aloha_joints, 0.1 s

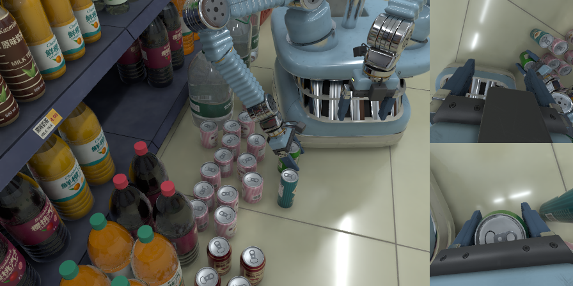R joints 52 63 16 124 -37 -6 -80, 368 -205 92, 20 54 -82, 94 -35 0, 70. L joints -50 49 -18 100 -4 45 40, 443 -84 350, 0 0 -100, 0 -100 0, 94. Torso joints 77. Camera 1128 -431 950, -70 -3 -71, -2 100 -3
[-0.875, 0.859, -0.310, 1.742, -0.065, 0.780, 0.693, 1.00, 0.914, 1.098, 0.277, 2.157, -0.644, -0.102, -1.394, 0.74, 0.077]

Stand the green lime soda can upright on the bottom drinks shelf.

[-0.875, 0.859, -0.310, 1.743, -0.065, 0.779, 0.693, 1.00, 0.885, 0.960, 0.277, 2.298, -0.562, -0.194, -1.323, 0.69, 0.078]
